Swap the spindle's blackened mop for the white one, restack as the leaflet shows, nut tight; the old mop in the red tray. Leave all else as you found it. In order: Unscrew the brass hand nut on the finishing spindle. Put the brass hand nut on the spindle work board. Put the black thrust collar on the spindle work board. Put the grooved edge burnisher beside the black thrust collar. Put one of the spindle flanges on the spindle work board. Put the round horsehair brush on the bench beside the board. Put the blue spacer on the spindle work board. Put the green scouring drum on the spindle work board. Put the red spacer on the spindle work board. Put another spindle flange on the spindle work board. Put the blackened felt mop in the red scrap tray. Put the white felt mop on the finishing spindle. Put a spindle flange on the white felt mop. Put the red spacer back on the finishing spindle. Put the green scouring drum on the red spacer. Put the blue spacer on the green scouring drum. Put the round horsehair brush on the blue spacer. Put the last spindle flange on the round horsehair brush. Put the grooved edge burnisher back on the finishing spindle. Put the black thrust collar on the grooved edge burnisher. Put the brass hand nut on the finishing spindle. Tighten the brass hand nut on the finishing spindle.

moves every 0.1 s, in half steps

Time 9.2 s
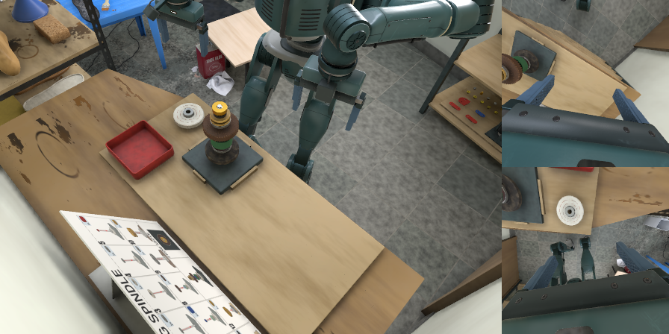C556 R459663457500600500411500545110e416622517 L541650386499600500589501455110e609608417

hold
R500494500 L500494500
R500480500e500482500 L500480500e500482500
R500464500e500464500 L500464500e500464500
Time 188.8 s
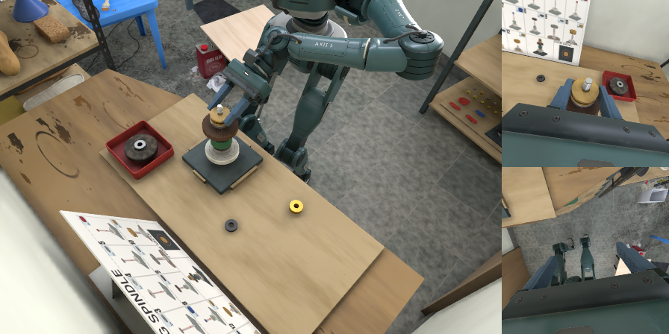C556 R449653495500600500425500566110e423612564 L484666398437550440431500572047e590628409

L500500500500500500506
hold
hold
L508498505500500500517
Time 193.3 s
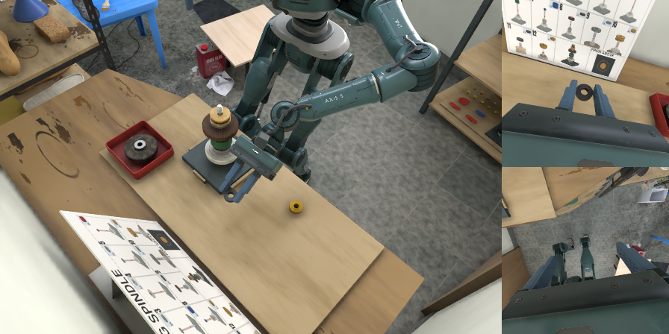C556 R449653495500600500425500566110e423612564 L491681357443550435424500565031e593635409

L497414568500508500500e525456507
L497414568500508500500e523456509
L495416568500508500500e519458510
L494418572500508500500
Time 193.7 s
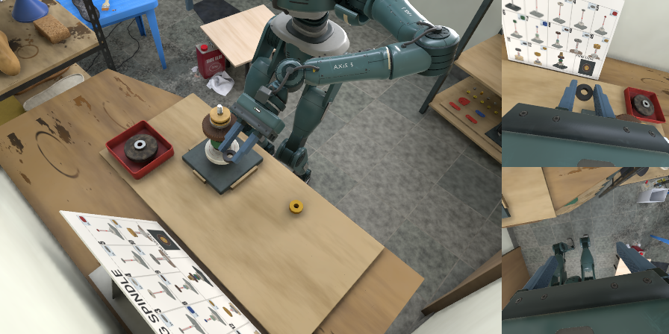C556 R449653495500600500425500566110e423612564 L491663371440550438428500570031e598626411

L492420576500508500500
L487430581
L480446586500504500500
L475470584
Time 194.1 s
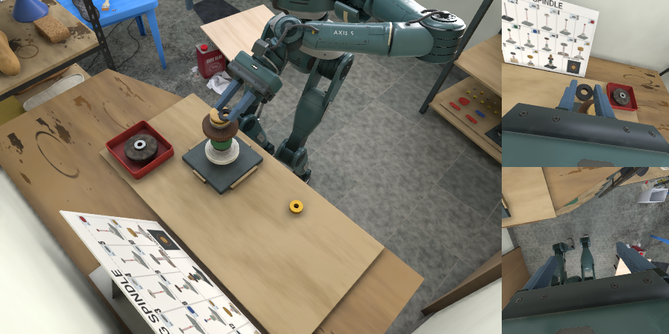C556 R449653495500600500425500566110e423612564 L488650389437550440431500573031e598619412

L474494574
L481516548
L489530525
L495522508
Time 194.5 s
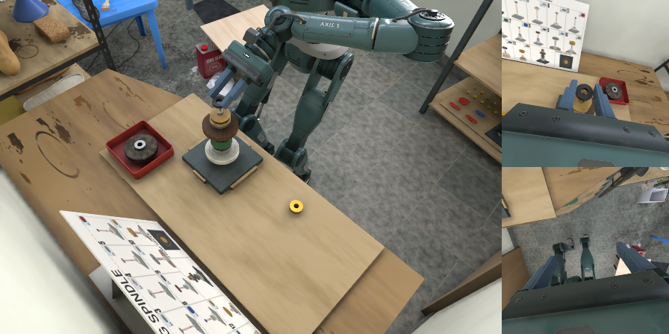C556 R449653495500600500425500566110e423612564 L484654398437550440431500573031e591618412

L500508502
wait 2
L500500498
L500502498
L500502500
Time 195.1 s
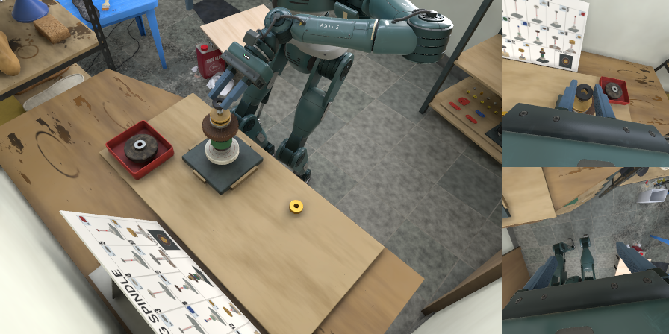C556 R449653495500600500425500566110e423612564 L484654398437550440431500573031e591619411

L500506500
L500510500
L500512500
L500512500
